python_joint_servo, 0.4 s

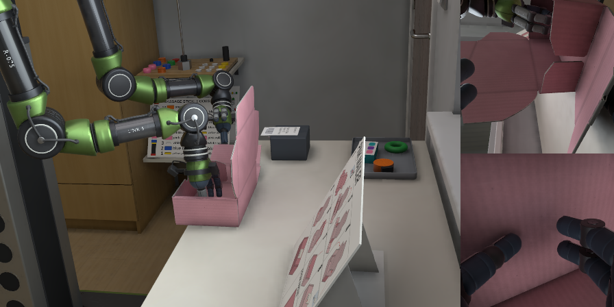R joints -26 2 91 -17 -96 -63, 458 -19 747, 10 40 -91, -1 91 41, 30, tips 0 -22 144, 12 25 147, -12 24 147. L joints 38 1 84 38 -102 -114, 429 251 825, 21 -97 -15, 0 15 -99, 105, tips 0 62 145, 12 -60 147, -12 -60 147. Torso joints 627. Base. Camera 830 -1297 1390, -22 90 -36, 97 21 -8
right.servo_j([-0.456, 0.036, 1.592, -0.292, -1.668, -1.094])
right.gripper.move(0.030)
right.move_thumb(0.000, -0.022, 0.144)
right.move_index(0.012, 0.025, 0.147)
right.move_middle(-0.012, 0.024, 0.147)
left.servo_j([0.657, 0.021, 1.462, 0.668, -1.773, -1.994])
left.gripper.move(0.105)
left.move_thumb(0.000, 0.062, 0.145)
left.move_index(0.012, -0.060, 0.147)
left.move_middle(-0.012, -0.060, 0.147)
torso.move(0.627)
base.move(0.000, 0.000, 0.000)

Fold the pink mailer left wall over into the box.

right.servo_j([-0.447, 0.032, 1.565, -0.290, -1.641, -1.096])
right.gripper.move(0.066)
right.move_thumb(0.000, -0.059, 0.146)
left.servo_j([0.568, 0.058, 1.350, 0.910, -1.822, -1.914])
left.gripper.move(0.104)
left.move_thumb(0.000, 0.061, 0.146)
torso.move(0.626)
